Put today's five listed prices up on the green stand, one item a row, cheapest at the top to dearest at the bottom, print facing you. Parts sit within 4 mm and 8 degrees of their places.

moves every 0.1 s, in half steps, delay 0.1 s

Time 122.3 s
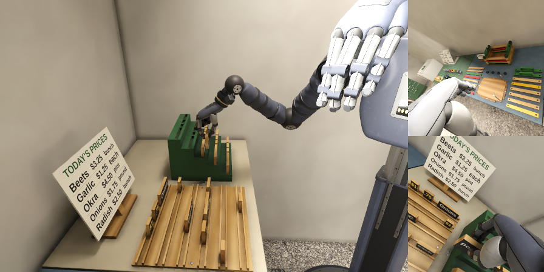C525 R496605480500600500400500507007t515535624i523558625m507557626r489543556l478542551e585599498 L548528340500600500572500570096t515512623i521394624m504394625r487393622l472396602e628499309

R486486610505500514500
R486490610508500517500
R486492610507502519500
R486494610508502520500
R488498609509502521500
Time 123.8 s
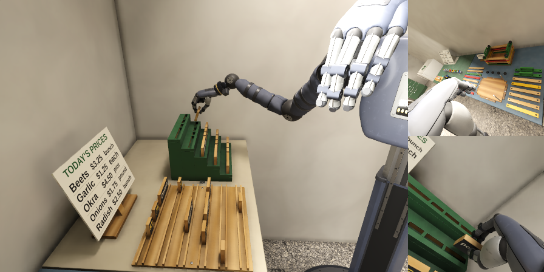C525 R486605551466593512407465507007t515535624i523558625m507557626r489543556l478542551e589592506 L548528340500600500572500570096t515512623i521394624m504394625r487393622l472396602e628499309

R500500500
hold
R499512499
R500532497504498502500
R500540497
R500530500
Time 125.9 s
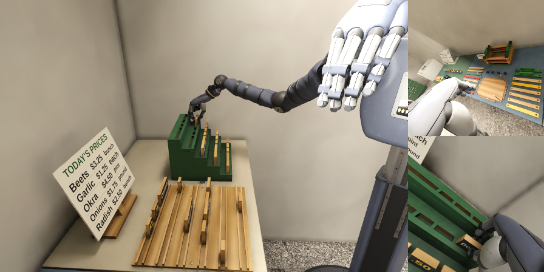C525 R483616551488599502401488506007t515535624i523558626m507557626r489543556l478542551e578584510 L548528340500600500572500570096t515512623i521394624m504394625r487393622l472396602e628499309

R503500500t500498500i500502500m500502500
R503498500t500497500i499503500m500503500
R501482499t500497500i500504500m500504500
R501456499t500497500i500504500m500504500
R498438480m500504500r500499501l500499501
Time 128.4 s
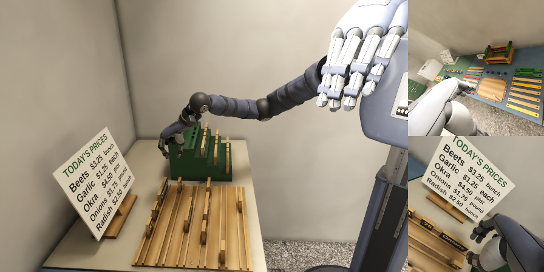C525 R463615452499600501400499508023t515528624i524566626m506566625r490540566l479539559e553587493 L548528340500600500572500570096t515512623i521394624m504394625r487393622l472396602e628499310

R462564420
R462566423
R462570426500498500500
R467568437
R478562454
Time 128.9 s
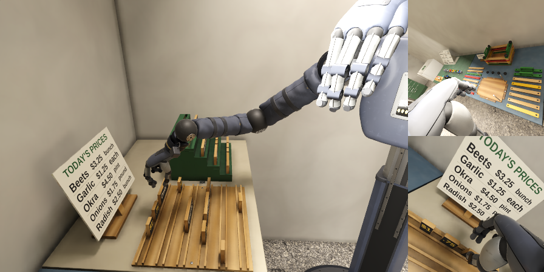C525 R452632431500600500400500508023t515528624i524566626m506566625r490540566l479539559e544593474 L548528340500600500572500570096t515512623i521394624m504394625r487393622l472396602e628499310

R489544474
R499522490
hold
hold
hold
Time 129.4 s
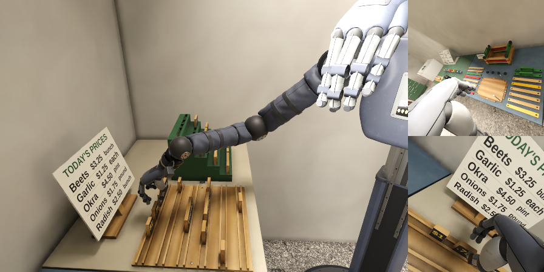C525 R449642424500600500400500507023t515528624i524566626m506566625r490540566l479539559e542595466 L548528340500600500572500570096t515512623i521394624m504394625r487393622l472396602e628499310

R500524500
R501546501t500504500i500495500m500496500
R503546500i500494500
R500530500t500504500i500494500m500496500
R500514500t500504500i500494499m500496500
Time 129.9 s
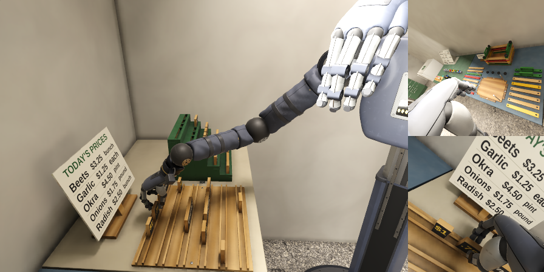C525 R449649424500600500400500507018t515531624i524562626m506563625r490540566l479539559e543597464 L548528340500600500572500570096t515512623i521394624m504394625r487393622l472396602e628499309

Rt500504500i500494499m500496500
Ri500495500m500496500
Rt500499500i500501500m500495500
Ri500501500m500495500
Rt500503499i500497499m499500500
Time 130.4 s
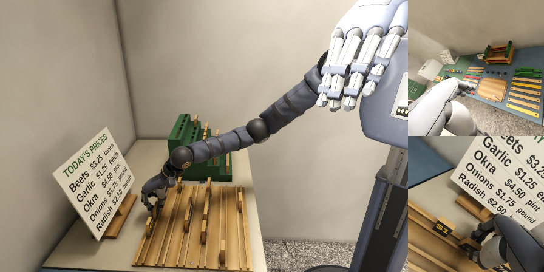C525 R449651424500600500400500507010t515533625i524557626m506558625r490540566l479539559e544597464 L548528340500600500572500570096t515512623i521394624m504394625r487393622l472396602e628499309

R500496500t500510498i499494499m500499499r500500499l500500499
R500472500t501515496i499492498m500497498r500500497l500500497
R501442501t501516495i498492497m500494497
R508416512r500500497l501501497
R518406524t502515495i498491497m499493496r500500497l501501498
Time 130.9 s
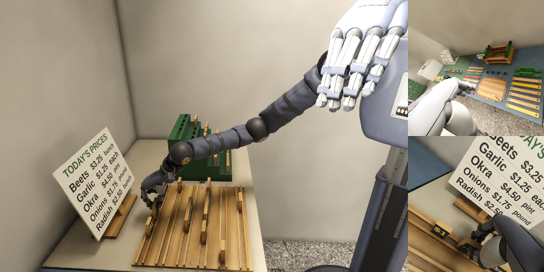C525 R449645424500600500400500507008t515535624i524556626m507558625r490540564l479539557e543596465 L548528340500600500572500570096t515512623i521394624m504394625r487393622l472396602e628499309

R530410543l501501498
R538420560m499493497r500500497l500500498
R544428569
R545432573r500501497l500500498
R545436576
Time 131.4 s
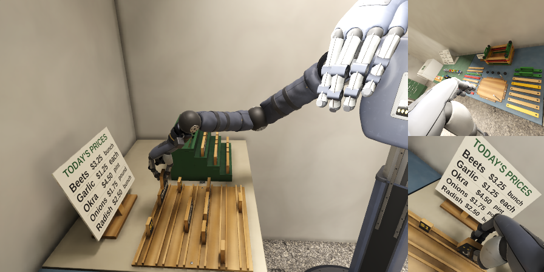C525 R458622437499600500400499508007t515535624i524556626m506558625r490540560l479540554e547590482 L548528340500600500572500570096t515512623i521394624m504394625r487393622l472396602e628499309

R543442580
R539450587r500501498l500501498
R535458594
R532466600
R530474601r500501499l500501499
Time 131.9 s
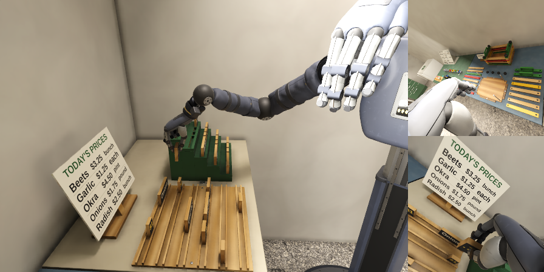C525 R469607459499600500400499507007t515535624i524556626m506558625r490541557l478541551e558587497 L548528340500600500572500570096t515512623i521394624m504394625r487393622l472396602e628499309

R526480602501502501500
R525486604503502506500
R525490604505500511500e560510520
R523494605508500517500e566512517
R523496605509502521500
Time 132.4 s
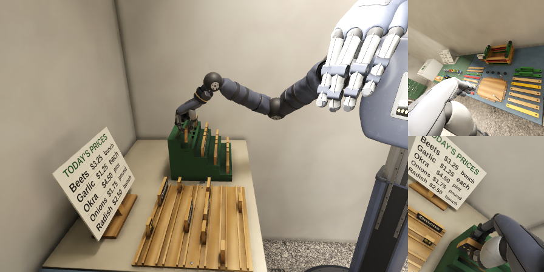C525 R476602487495600501400495508007t515535624i524556626m506558625r490542556l478542551e573589504 L548528340500600500572500570096t515512623i521394624m504394625r487393622l472396602e628499309

R523500605511502523500
R522498604511502523500
R522498604509502524500
R522500604508502520500
R522504601507502516500
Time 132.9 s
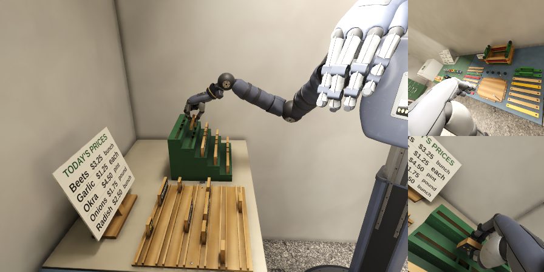C525 R481602516474596510404474508007t515535624i524556626m506557625r490542556l478542551e590594505 L548528340500600500572500570096t515512623i521394624m504394625r487393622l472396602e628499309

R517514581505502511500
R511524555i498490496r500501499
R504518527501500501500
hold
hold
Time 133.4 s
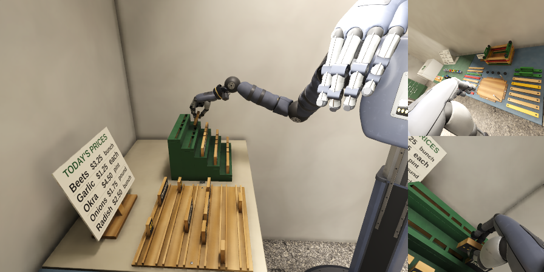C525 R485605534467593514406465507007t515535624i525556626m506557625r490543556l478542551e596594505 L548528341500600500572500570096t515512623i521394624m504394625r487393622l472396602e628499309

hold
R501500499
hold
R500512500497504500500t503515496
R496532498494510497500
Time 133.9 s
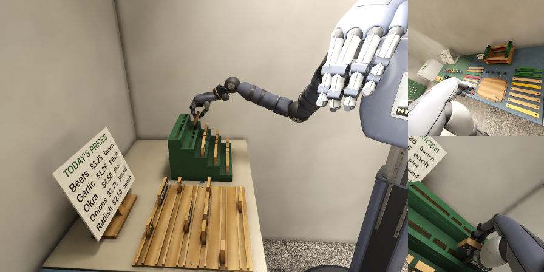C525 R485605534466593514407465508007t515534624i525556626m506557625r490543555l478542550e596594505 L548528340500600500572500570096t515512623i521394624m504394625r487393622l472396602e628499309

R494540500493510496500
R497530500
R503516497
R507508493
R506502492500500494500
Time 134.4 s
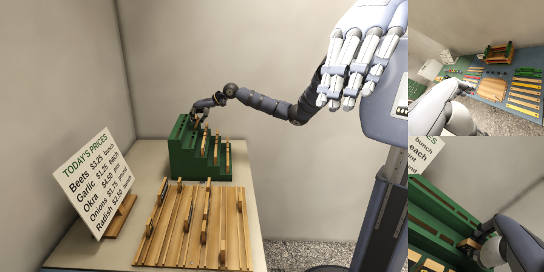C525 R485613534469594512406467514007t515534625i525555626m506557625r490543555l478542550e595596503 L548528340500600500572500570096t515512623i521394624m504394625r487393622l472396602e628499309

R497500494497500486500
R489504500492498480500
R486510505488498479500
R486512508486498477500
R486516511486498477500
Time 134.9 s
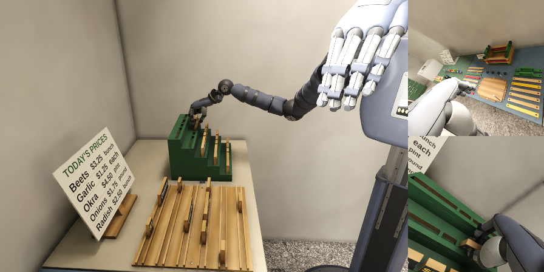C525 R484614534483598506403482514007t515534625i524555625m506557625r490543555l478542550e590592506 L548528341500600500572500570096t515512623i521394624m504394625r487393622l472396602e628499309

R487514507489498483500
R494510503
hold
R503502500500500500500
Rt504516495i497491497m500495498
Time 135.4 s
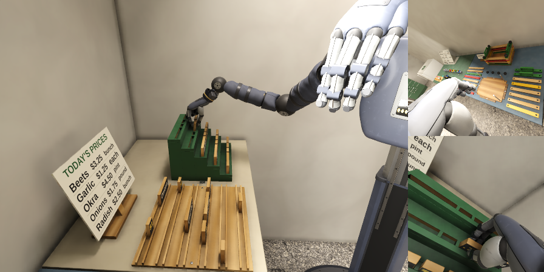C525 R482616535492600499401493514007t515534625i525555625m506557625r490543555l478542550e583587509 L548528340500600500572500570096t515512623i521394624m504394625r487393622l472396602e628499309

Rt502508498i498495499m500497499
R501500499t500499500i500499500m500499500
Rt500498500i501501499m500501499
R503500500t500497500i501502499m500502499
R502482496t500496499i500503499m500504499
R502454490t500496500i500507500m500506500r500499502l500499501
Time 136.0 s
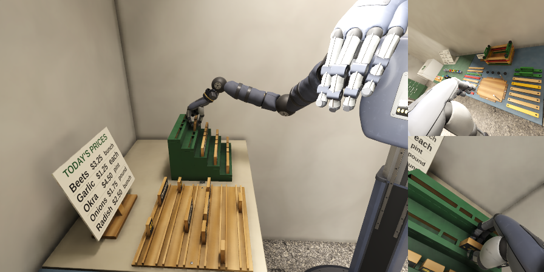C525 R482616535493600499401493514012t515532625i525558625m506560625r490543555l478542550e583587509 L548528340500600500572500570096t515512623i521394624m504394625r487393622l472396602e628499309

R498438466i499506500r500498506l501497503
R493444432t500499500i499504500m500502501r500499504l500498504
R488456406500498503500t500499499i499503500m500502500r500497504l501498506
R487470394500498506500m500501500r500499505
R487478391t500499500i500501500l501500504
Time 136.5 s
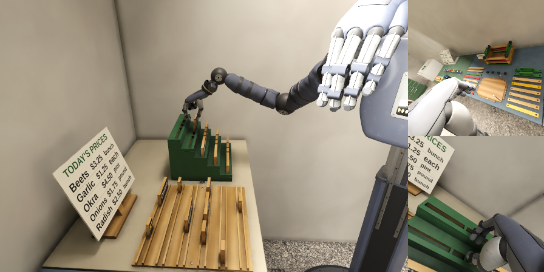C525 R480602519491600500401491513022t515528624i524565625m506565625r490540561l478539556e582586509 L548528340500600500572500570096t515512623i521394624m504394625r487393622l472396602e628499309

R487482391500498503500l500500502e480502494
R484486391500496500500r500500502l500500502e473496495
R483496389500496497500e462494492
R478508391500496497500e458494488
R477526395500496494500e456496486
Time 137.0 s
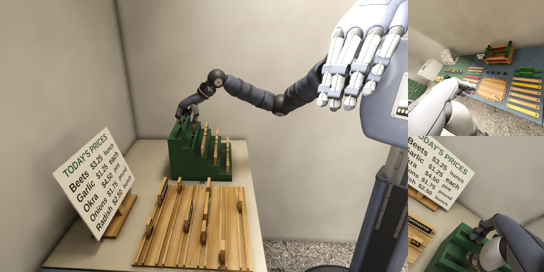C525 R476600489490600500401490511023t515527624i524565625m506565625r490540566l479539559e576587507 L548528340500600500572500570096t515512623i521394624m504394625r487393622l472396602e628499310

R474544403500496494500e457496483
R471560414499498493500
R473576429499498493500
R480590447499498493500
R487600466499498493500
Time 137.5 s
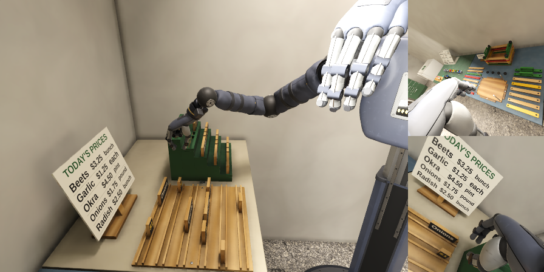C525 R468615466497600500400497509023t515528625i524565625m506565625r490540566l479539559e564586502 L548528340500600500572500570096t515512623i521394624m504394625r487393622l472396602e628499310

R496606484499498496500
R500600497
R501584501
R500554500500500500500
R500524500
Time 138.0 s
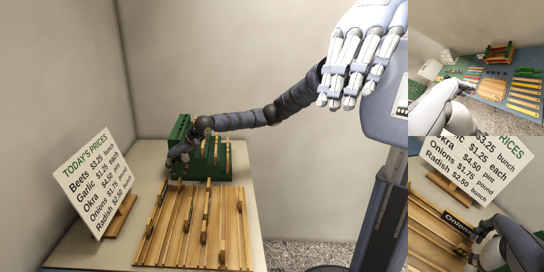C525 R467640463500600500400500508023t515528625i524565625m506565625r490540566l479539559e565593496 L548528341500600500572500570096t515512623i521394624m504394625r487393622l472396602e628499310

hold
R503500500
hold
R500512500
R500534500
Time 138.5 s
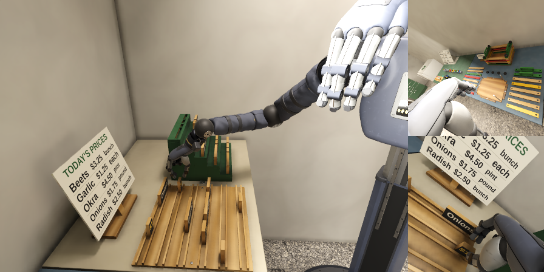C525 R467642463500600500400500508023t515528625i524565625m506565625r490540566l479539559e565594495 L548528340500600500572500570096t515512623i521394624m504394625r487393622l472396602e628499309

R500544500t500506500i500496500m500496500
R500536500e500504494
R500522500i500496500m500496500
Rt500505500i500495500m500496500
Rt500505500i500495500m500496500
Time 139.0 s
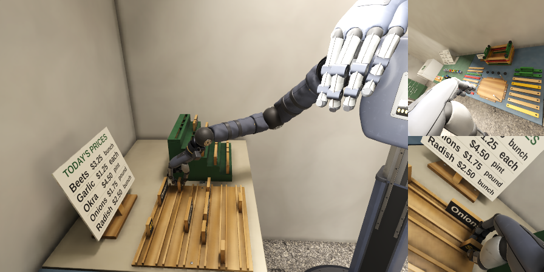C525 R467651463500600500400500508013t515533625i524561625m506561625r490540566l479539559e566596493 L548528340500600500572500570096t515512623i521394624m504394625r487393622l472396602e628499309

Rt500505500i500495500m500496500
Rt500502499i500499500m501500500
Rt501507498i499497499m500498499l500500499
Rt502513496i498495498m500496498r500500497l501500497
R501486499t502515495i498493497m499493497
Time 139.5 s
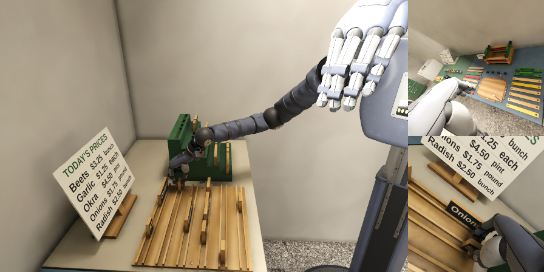C525 R467651463500600500400500508009t515535625i524559626m506560625r490540566l478539559e566596493 L548528340500600500572500570096t515512623i521394624m504394625r487393622l472396602e628499309

R501460499
R500432500t502515495i499491497m499492497r500500497l501501497
R499410501t501514495
R500400500r500500497
R500396500m500493497r500500497l500500498
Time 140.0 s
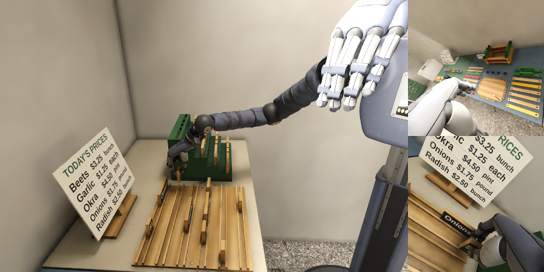C525 R467635463500600500400500508007t515536624i524558625m506559625r491540561l479540555e565592496 L548528340500600500572500570096t515512623i521394624m504394625r487393622l472396602e628499309

R504398507
R511402520i499493498r499501497l500500498
R522412537
R533428557
R535444574500500500500r500501499l500501499
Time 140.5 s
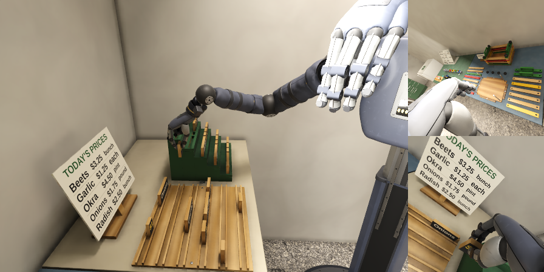C525 R471609469500600500400500508007t515536624i524558626m506559625r490540557l479540552e563585502 L548528340500600500572500570096t515512623i521394624m504394625r487393622l472396602e628499309

R535458586501500501500
R530472593504500507500
R528484595508502517500i498492497r500502499l500501499e568516516
R526492597512502524500
R523498600515502530500
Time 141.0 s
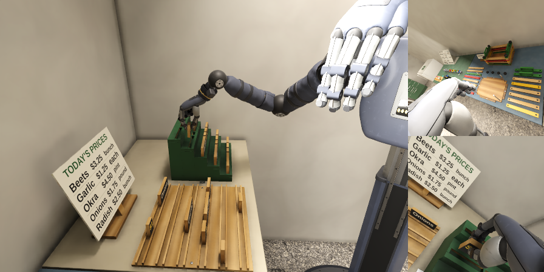C525 R479601493491599504401490508007t515536624i524558626m506559625r490542556l478541551e576587507 L548528340500600500572500570096t515512623i521394624m504394625r487393622l472396602e628499309

R522504598516502531500
R520508597514502529500
R517516584509502521500
R510524562507502513500
R506524538
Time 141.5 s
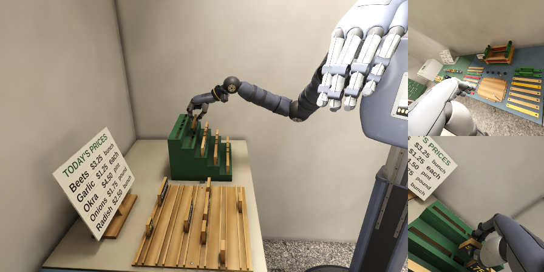C525 R484603518468593515406466507007t515536624i524558625m506559625r490543556l478542551e595593506 L548528340500600500572500570096t515512623i521394624m504394625r487393622l472396602e628499309

hold
hold
R500500497
hold
hold
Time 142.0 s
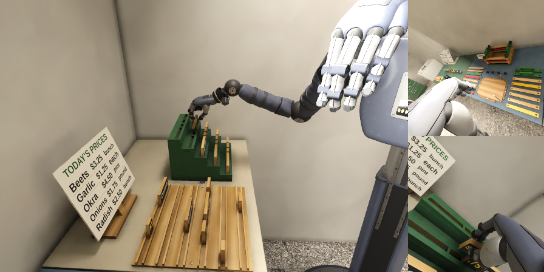C525 R484605521467593516407465507007t515536624i524558625m506559625r490543556l478542551e598594505 L548528340500600500572500570096t515512623i521394624m504394625r487393622l472396602e628499309

R499524499500502503500
R499544499500504506500
R500540497
R500522497
R504510496
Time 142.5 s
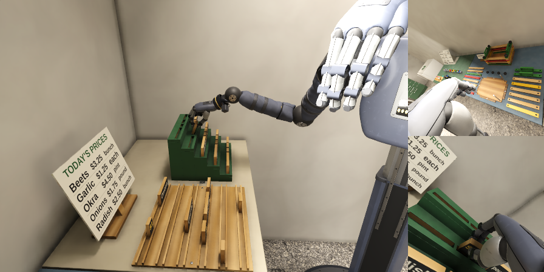C525 R484612521465592517408463509007t515536624i524558625m506559625r490543556l478542551e599597502 L548528340500600500572500570096t515512623i521394624m504394625r487393622l472396602e628499309

R507504493499500499500
R502502493496500490500
R492502497493498481500
R487506504488496479500
R487510510485496478500
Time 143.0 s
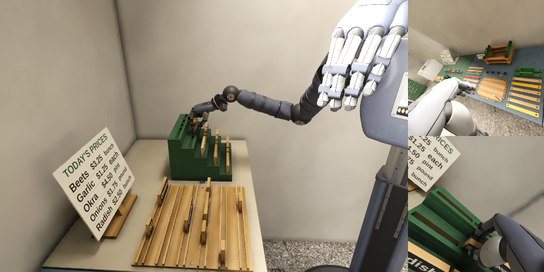C525 R484613520473595513405471509007t514536624i524558626m506558625r490543556l478542551e597596503 L548528340500600500572500570096t515512623i521394624m504394625r487393622l472396602e628499309

R487512512482498478500
R487514510483498480500
R491512505490498487500
hold
hold
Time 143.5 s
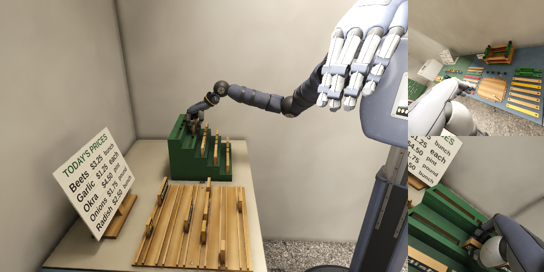C525 R481616522487599501401487510007t514536624i524558625m506558625r490543556l478542551e588589508 L548528340500600500572500570096t515512623i521394624m504394625r487393622l472396602e628499309

hold
Rt501507498i499496499m500496499
R500500500t500499500i500499500m500499500
Rt500498500i500501500m500501500
R503494500t500497500i500503500m500503500
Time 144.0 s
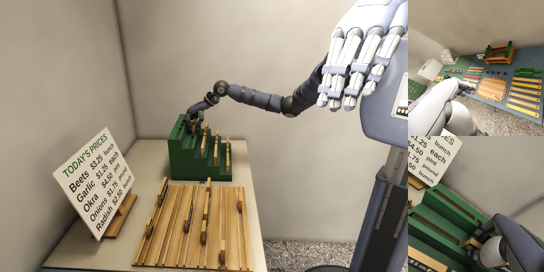C525 R481616522487599501401487510009t514535625i524559626m506559626r490543556l478542551e588589508 L548528340500600500572500570096t515512623i521394624m504394625r487393622l472396602e628499309

R501470499t500497500i500504500m500504500
R500444492t500496500i500505500m500505500r500499502l500499501
R495434466500500503500t501497500i500503500m500502500r500497503l501498505
R489442436501500507500t501497500i500502500m500502500r500498506l500499504
R482464412501500513500t501497500i500502500m500501500r500499504l501498504e493508493
